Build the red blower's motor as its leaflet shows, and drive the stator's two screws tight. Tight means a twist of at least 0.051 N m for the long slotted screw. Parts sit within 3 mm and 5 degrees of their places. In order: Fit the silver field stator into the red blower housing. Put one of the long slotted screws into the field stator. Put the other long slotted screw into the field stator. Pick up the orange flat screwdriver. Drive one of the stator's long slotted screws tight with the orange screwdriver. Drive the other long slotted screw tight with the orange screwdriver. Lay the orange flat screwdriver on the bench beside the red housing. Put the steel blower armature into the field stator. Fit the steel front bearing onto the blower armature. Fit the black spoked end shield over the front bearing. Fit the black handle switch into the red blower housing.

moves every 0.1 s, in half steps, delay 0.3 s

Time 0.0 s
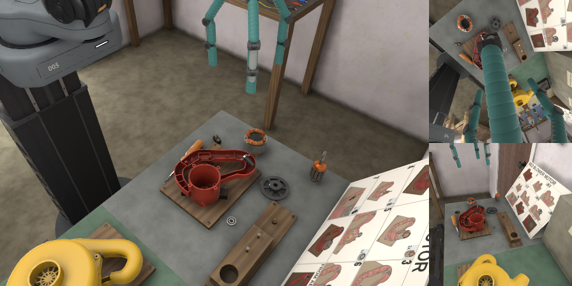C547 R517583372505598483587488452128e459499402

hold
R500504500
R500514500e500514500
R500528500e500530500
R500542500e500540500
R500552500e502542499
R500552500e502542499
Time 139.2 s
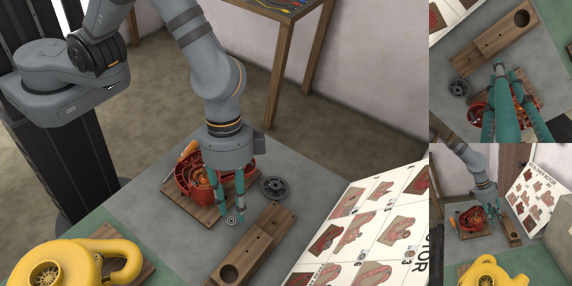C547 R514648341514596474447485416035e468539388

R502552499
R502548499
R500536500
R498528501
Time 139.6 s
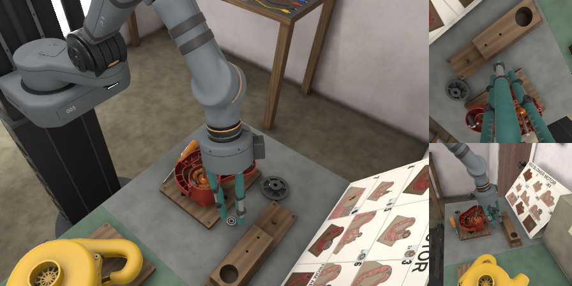C547 R514654340514596474447485416035e472543386

R500516500
R500506500500500500488
hold
hold
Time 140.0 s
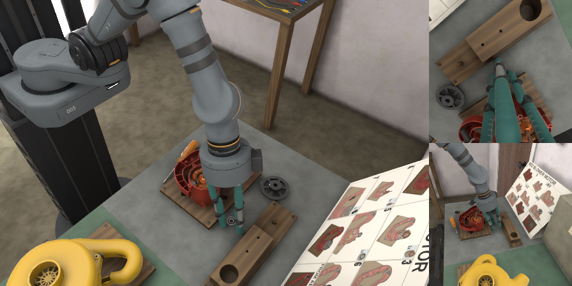C547 R514661340514596474447485416035e474546384

hold
hold
hold
hold
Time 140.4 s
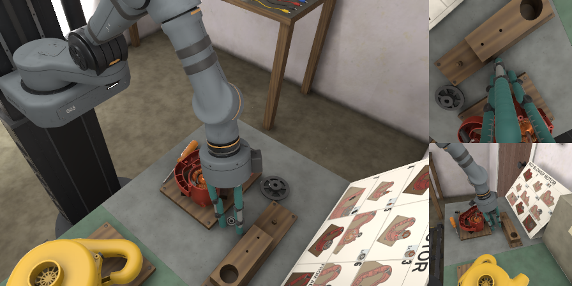C547 R514661340514596474447485416034e474546384

hold
hold
hold
R503476501
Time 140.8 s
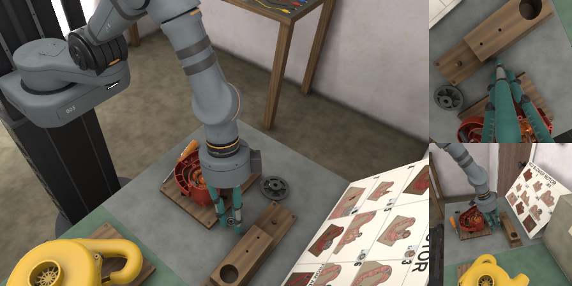C547 R514661340514596474447485416027e474546384

R501444502
R493414507502494499500
R484400515502490496500
R473400529502484496500
R463406542502476499500
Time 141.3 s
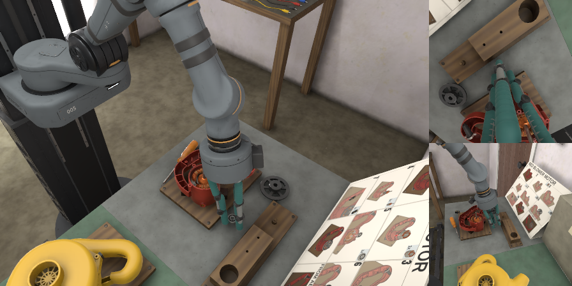C547 R514653341514595474447485416027e469540387

R453422556501468502500
R445440563500464504500
R452476552500470504500
R468506535502480503500
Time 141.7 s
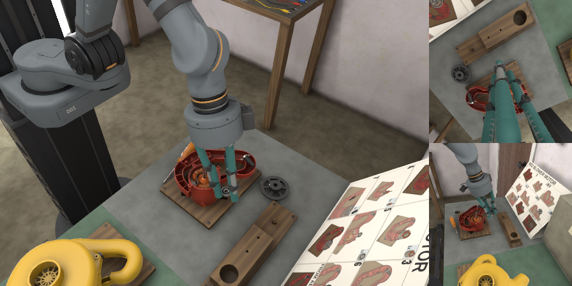C547 R508632348521595477460486409027e451529397

R485514517502490503500
hold
R499500503
hold
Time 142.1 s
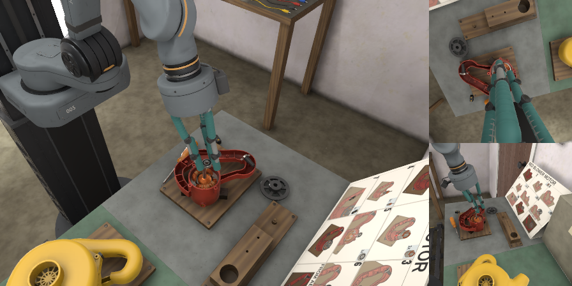C547 R499628358523595480478485404027e442526402

hold
R499504503
R497508507
R498508504
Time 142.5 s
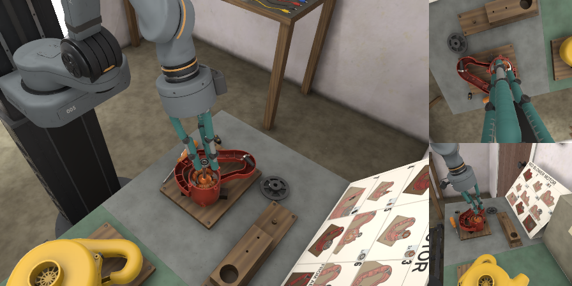C547 R499629358522596481479486403027e443526402

R500506500
R501504497
R501504497
R502502499
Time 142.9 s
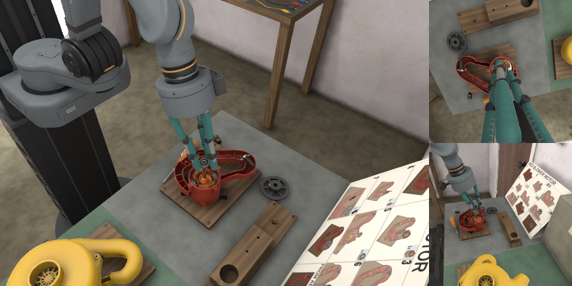C547 R498630359522596481479485403027e443526402

R501504502
hold
R500504500
hold
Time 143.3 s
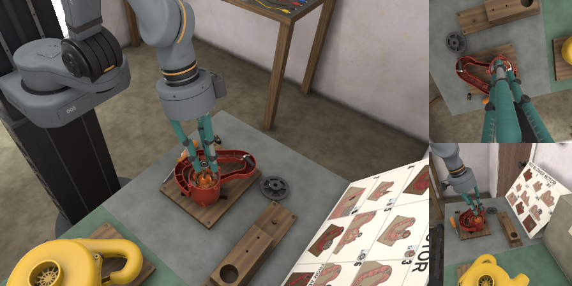C547 R499631358522596481479486403027e444527402

hold
hold
R498518501
R498534501
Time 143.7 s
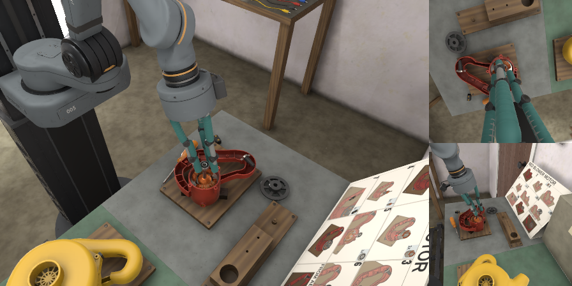C547 R499631358522596481479486403027e444527402

R500540500
R500534500
R498526501
R500518500
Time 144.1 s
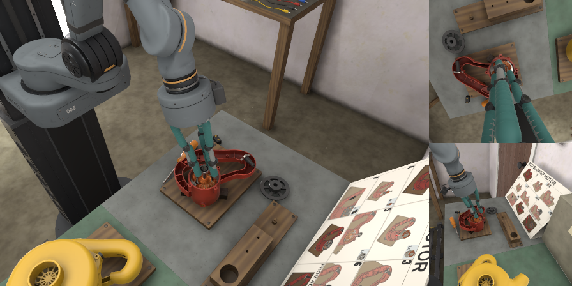C547 R499637358522596481479486403027e447528399

hold
R500502500
hold
hold
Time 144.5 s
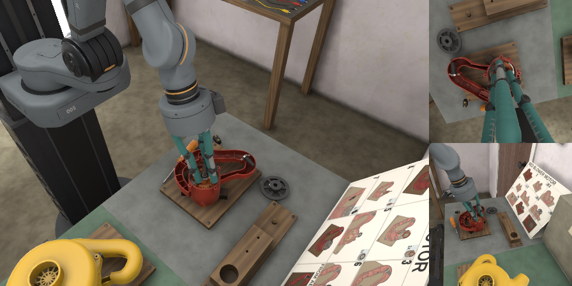C547 R499641359522596481479486403027e450528398

R500502500500500500510
R500502500500500500508
hold
hold
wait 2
